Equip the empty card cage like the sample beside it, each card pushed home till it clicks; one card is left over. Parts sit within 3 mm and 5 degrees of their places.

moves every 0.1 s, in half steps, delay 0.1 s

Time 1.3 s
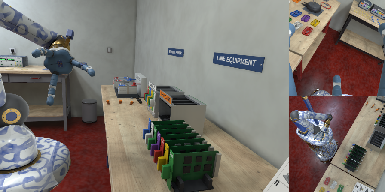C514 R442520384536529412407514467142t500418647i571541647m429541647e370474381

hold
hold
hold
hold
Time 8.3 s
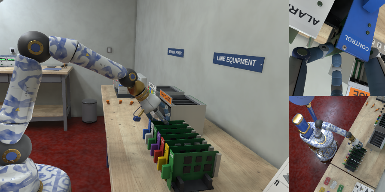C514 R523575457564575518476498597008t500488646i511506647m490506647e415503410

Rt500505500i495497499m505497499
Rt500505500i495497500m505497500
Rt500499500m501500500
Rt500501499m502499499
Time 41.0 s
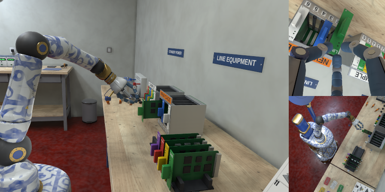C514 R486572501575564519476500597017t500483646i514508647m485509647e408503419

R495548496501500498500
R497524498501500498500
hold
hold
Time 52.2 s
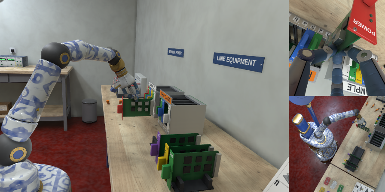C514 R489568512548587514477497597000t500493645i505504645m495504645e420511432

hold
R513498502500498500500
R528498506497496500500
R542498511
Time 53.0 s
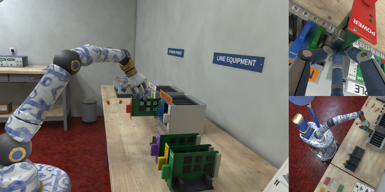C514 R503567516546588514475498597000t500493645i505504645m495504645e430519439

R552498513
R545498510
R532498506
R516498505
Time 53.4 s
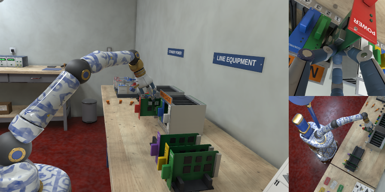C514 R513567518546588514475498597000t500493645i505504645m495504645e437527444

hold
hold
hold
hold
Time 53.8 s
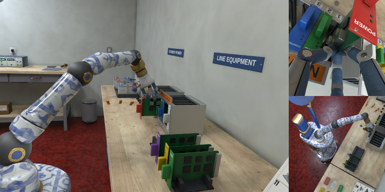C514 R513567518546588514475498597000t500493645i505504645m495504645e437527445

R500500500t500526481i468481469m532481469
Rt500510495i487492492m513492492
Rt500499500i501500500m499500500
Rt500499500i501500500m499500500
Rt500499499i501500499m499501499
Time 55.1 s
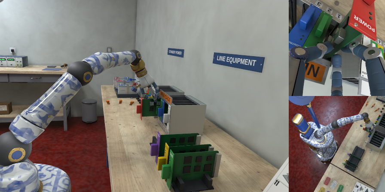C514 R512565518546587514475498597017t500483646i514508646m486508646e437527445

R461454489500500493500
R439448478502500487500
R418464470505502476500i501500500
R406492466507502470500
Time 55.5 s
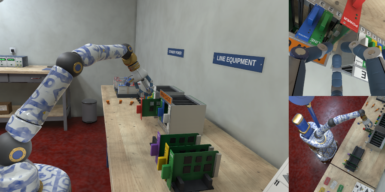C514 R501557515556581515475499597017t500483646i514508646m486508646e424514435

R407528464505502469500
R421558469504502471500
R448580479504500478500
R472590487502500487500
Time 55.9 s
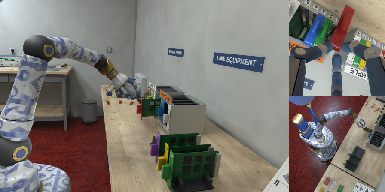C514 R485567508573566519475499597017t500483646i515508646m486508646e408505425

R489576495
R494552498500502497500
R497524498
R498508499500500500500
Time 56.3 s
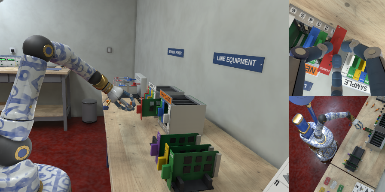C514 R484578508575563518476500597017t500483646i515508646m486508646e408506427

hold
hold
R514500505t500502500i498499500m502499500
R530500510t500504500i496498500m504498500
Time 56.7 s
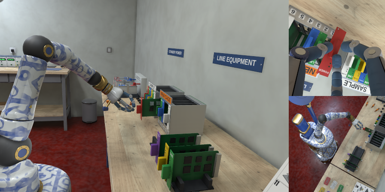C514 R485579508575564519476500597015t500484646i514508646m487508646e409506428

R549500514t500504500
R565498513t500504500i496498500m502499501
R575502513t500504500i496498500m499500503
R575502515t500504500i496498500m500499502
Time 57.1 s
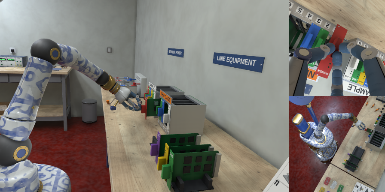C514 R499579512575564518476500597004t500490646i510505647m493505646e415509433

R567500514t500505500i496498500m502498501
R561500512t500505500i496497500m503498501
R546500509t500505500i495497500m503498500
R534500508t500504498i494497497m505497497
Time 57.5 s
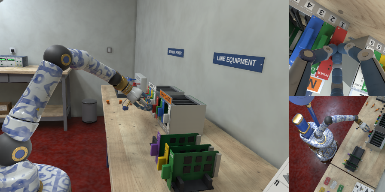C514 R511579514575564518476500597000t500493648i508504648m494504647e422514437

R527498507t500506497i493496496m506496496
R526500504i492496496
R531502505m502497499
R534504505t500509496i487496494m502496499
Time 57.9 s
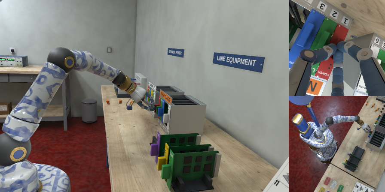C514 R513578515575564519476500597000t500492648i511502649m502503642e424515438

R532506506
hold
hold
R513504502t500507497i489497495m499497501
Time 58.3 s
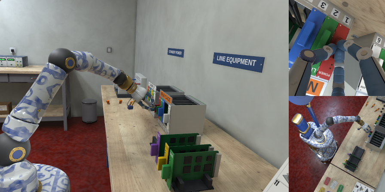C514 R514578515574564519476500597001t500492648i513501649m504503642e425516439

R497502498t500502499i496499498m500499500
R472496484t500499500i501500500m499500500
R450490466t500498500i501502500m498501500
R456484435499500502500t500494499i502505498m489504502
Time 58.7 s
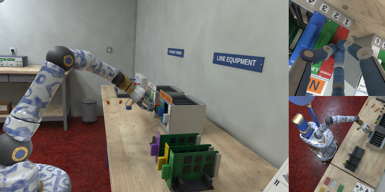C514 R508577511575563519476500597003t500491648i514501649m503504642e420512434

R480484411499500504500t500492499i503506498m485505504
R496486400500500507500i502506498m486504504
R501484397498502506500i501504499
R501484397498502506500t500499500m495501502
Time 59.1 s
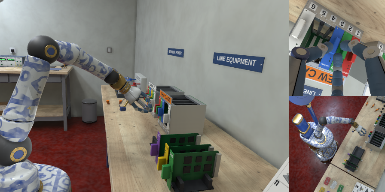C514 R506573488573566518476500597017t500483647i516508647m488508646e412504420

R503486398498500506500i499501500m497500501
R504486396498500506500
R504486399498502506500m499500500
R505486398498502506500
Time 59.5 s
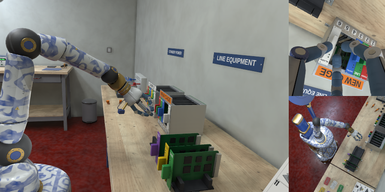C514 R507570466570569518476499597018t500483647i515509647m485508647e404501407

R504486396498500506500
R504486396498500506500
R506486400497500508500
R510486398497502508500
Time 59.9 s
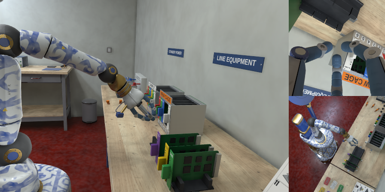C514 R508567443567572517476499597018t500483647i515509647m485508647e396500399

R513486398497500508500
R514488399497500508500
R517488399497500508500
R517488399497500508500
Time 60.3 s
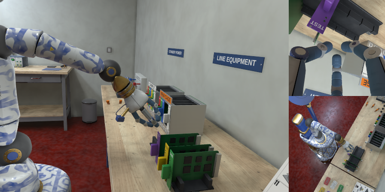C514 R512565421563576516476499597018t500483647i515509647m485508647e394500395

R516488400497500508500
R514490406497502508500
R513492418496502505500
R511494441498500503500
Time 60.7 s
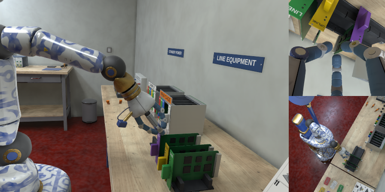C514 R515563402559579515476500597018t500483647i515509647m485508647e397500395

R507494460
R504498481499500502500
hold
R500500500
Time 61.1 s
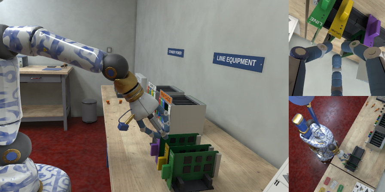C514 R516562398558580515476500597018t500483647i515509647m485508647e399500396

hold
R502500501
R515502503501500498500
R530504507502500497500
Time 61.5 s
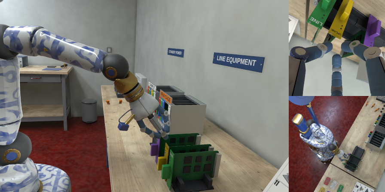C514 R518562399559579515476499597018t500483647i515509647m485508647e400500396

R550508509502500494500
R566510511503502492500
R563520512503502492500
R552528511503500492500
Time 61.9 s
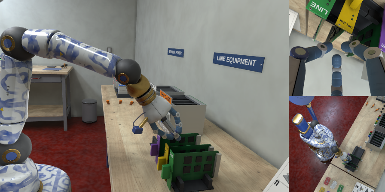C514 R531566402563576517476498597018t500483647i515509647m485508647e411501402

R536532509
R526536504
R516536505
R510530503e516506512
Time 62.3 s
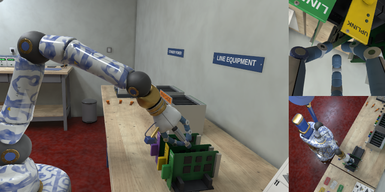C514 R536574403563575518476498597018t500483647i515509647m485508647e419503405

R504518501
hold
hold
hold
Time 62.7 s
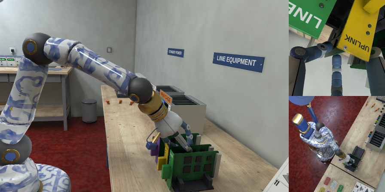C514 R536575403564575518476498597018t500483647i515509647m485508647e420504406

Rt500503500i497498500m503499500
Rt500506500i495497500m505498500
hold
Rt500506500i495497500m505497500
Rt500506500i495497500m505497500
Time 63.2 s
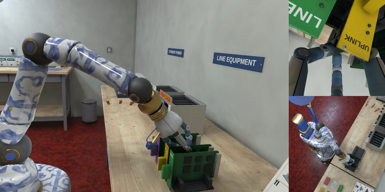C514 R536575403564575518476498597008t500489647i511506647m490507647e420504406

Rt500506500i499499500m505497500
Rt500501499i500500499m506496499
Rt500509495i489493493m510493493
R500498500t500523485i471482477m526483477
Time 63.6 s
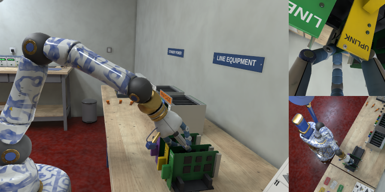C514 R536575403564575518476498597004t500491647i510506647m493506648e420504406

R500484500t500534473i461477460m537477459
R498466499t500536469i461476455m538476454
R485446497m537477456
R469428492501500498500t500534471m538477454
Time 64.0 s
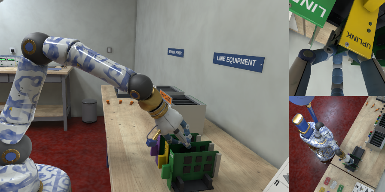C514 R535569403564575517476498597000t500494646i505505645m495505646e417503405

R451418489m538476455
R439416488
R434418499
R434426516
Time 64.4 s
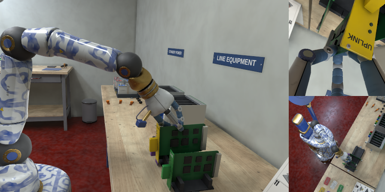C514 R525553401565574517476498597000t500494646i505505645m496505646e401500397

R445448552
R457470583
R467486602500498503500
R473496604
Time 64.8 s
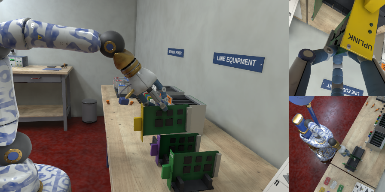C514 R513543413564575517476498597000t500494645i505505645m496505645e392500393

R475506606
R475512606
R476522604
R476528604
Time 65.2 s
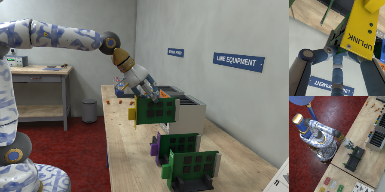C514 R507546439564575517476498597000t500494645i505505645m496505645e393500395

R475534598
R476540594
R476542597
R476544597
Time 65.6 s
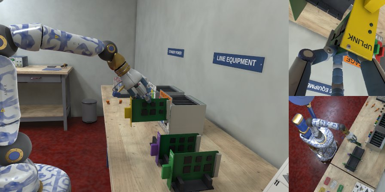C514 R502554460564575517476498597000t500494645i505505645m496505646e397500401

R476544597
R478542595
R480538589
R481534577
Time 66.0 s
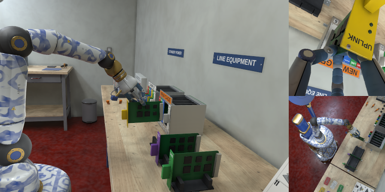C514 R497564481564575517476498597000t500494645i505505645m496505646e404501410

R485526558
R489516539
R494508518
hold
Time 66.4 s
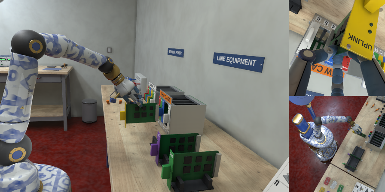C514 R494568490563575517476497597000t500494645i505505645m496505646e408502415

hold
hold
hold
R513496502498500503500
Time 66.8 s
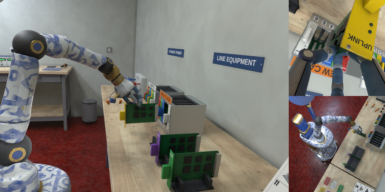C514 R494568490563575518476497597000t500494645i505505645m496505645e408502415

R528494506496498505500
R543498509
R549496511499500502500
R553496512499500502500
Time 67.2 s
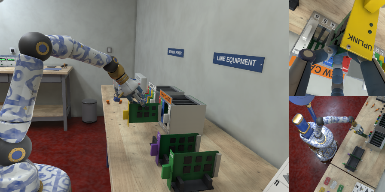C514 R502567492561577517476499597000t500494645i505505645m496505645e414504419

R555498513
R555500510e532518528
R553498512
R545498510
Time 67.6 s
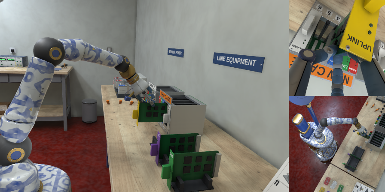C514 R514568495560578516475499597000t500494645i505505645m496505646e422509425

R534498508
R518498506
hold
hold
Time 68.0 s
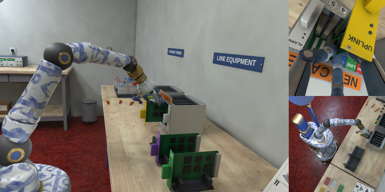C514 R519568496560578517475498597000t500494645i505505645m496505646e425511427

hold
Rt500527480i468480469m531480469
Rt500510495i487492492m512492492
Rt500499500i500500501m500501500
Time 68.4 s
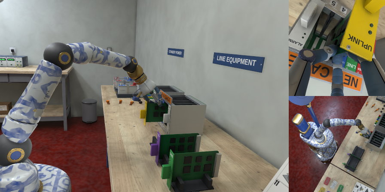C514 R519568496561578517475498597000t500493646i505505645m495505646e425511427

Rt500499500i501500500m499500500
Rt500499499i501501499m499501499
Rt500499499i501501499m499500499
Rt500496499i504502499m495502499
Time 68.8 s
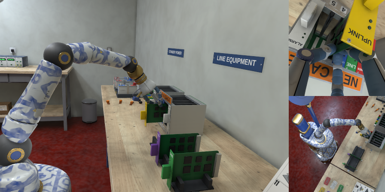C514 R519567496561578517475498597004t500490646i508506646m493506646e425511427

R500500500t500493499i506502500m494502500
Rt500494501m494502501
Ri504501501
R498498499t500499501m497501501
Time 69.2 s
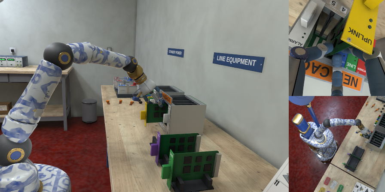C514 R519567496561578517475498597016t500483647i513508646m487508646e425511427

R494484498
R484468495
R461454489500500497500i501500500
R441448482500500493500
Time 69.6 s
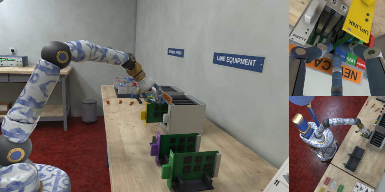C514 R515561495561577517475499597017t500483647i514508646m485509647e421508425

R418464473503502490500
R408492467502502487500
R409526468501500486500
R424556472501500486500
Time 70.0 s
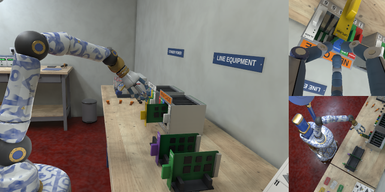C514 R496559489569570518476500597018t500483647i515508646m485509647e405502413

R450578481501500488500
R473586490501500491500
R490572497502502494500
R496548499
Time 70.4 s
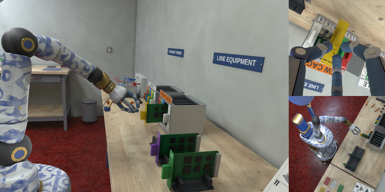C514 R490575486575564518476500597018t500483647i515508646m485509647e403501412

R498524499500500500500
R500508500
hold
hold
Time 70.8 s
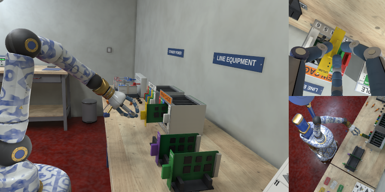C514 R489579486575563518476500597018t500483647i515508646m485509647e404501413

R514498501t500503500i498499500m503498500
R531498505t500505500i496498500m505497500
R549500511t500505500
R562500513t500505500i496498500m504498500
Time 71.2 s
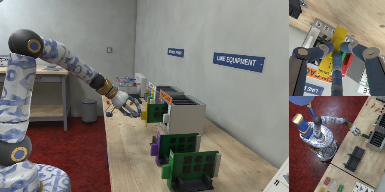C514 R497578487575564518476500597007t500488647i511507646m493505645e407502416

R574502517t500505500i496498500m501499502
R574502517t500505500i496498500m502498501
R567498514t500505500i496498500m503498501
R558498512t500505500i496497500m503498500
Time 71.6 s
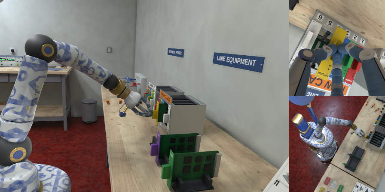C514 R510579491575564518476500597001t500492647i508505647m494504647e415506422

R545498510t500504499i495497499
R532500506t500506497i494497497m506496497
R525498506t500506497i494497497
R528500506500500497500i494497496m505495497
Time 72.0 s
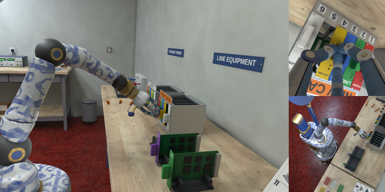C514 R517578493575564518476500597000t500493648i509504648m498504646e420508425

R532502506t500507497i492497496
R534506505t500509495i487496493m502495498
R532506506
Rt500509496
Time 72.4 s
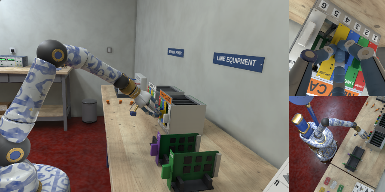C514 R519578493575563518476500597003t500492648i514501648m506503641e421509426

Ri483498493
hold
R521508505t500508497i488497496m499497501
R510506503t500503499i495500499m499499501
R494504498t500499500i500501500m499500500
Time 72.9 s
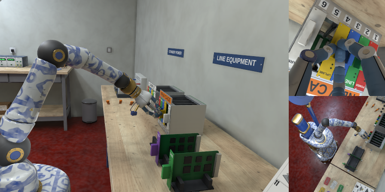C514 R519577493575564518476500597005t500492648i516500649m506503641e421509426

R467498484500500500500i501501500m498501500
R445488467t500497499i501501499m498501499
R454478437500500503500t500493499i502505499m489504503
R479476413499500504500t500492499i502505499m484506505
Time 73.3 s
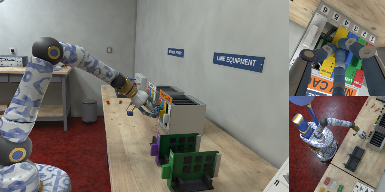C514 R512576488575563519476500597006t500490648i517501648m504504641e414504419

R494476399498500506500i499506499m484504505
R499476400498502506500i498504499m489502503
R501476400500502507500
R501476400500500507500
